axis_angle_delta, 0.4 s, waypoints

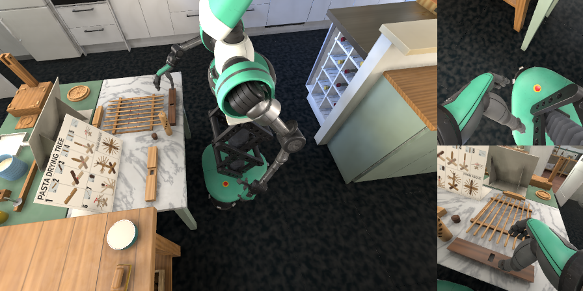R 358 -287 892, 5 42 -91, 99 -10 0, 68, tips 15 6 125, 21 88 126, 4 89 125, -12 89 122, -27 91 109. L -1 282 519, -5 -69 -72, -48 -62 62, 96, tips 15 12 123, 21 -106 124, 4 -106 125, -13 -107 122, -28 -104 102. Base. Camera 194 691 1718, -7 -53 -85, -98 19 -3

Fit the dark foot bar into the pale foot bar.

right position: -1.5 -0.6 -8.8; rotation: 0.06 0.05 1.00 0.9; thumb: 0.0 0.0 0.0; middle: 0.0 0.0 0.0; ring: 0.0 0.1 0.0; little: 0.0 0.0 0.1
left position: 0.0 0.0 0.0; thumb: 0.0 0.0 0.0; index: 0.0 0.0 0.0; middle: 0.0 0.0 0.0
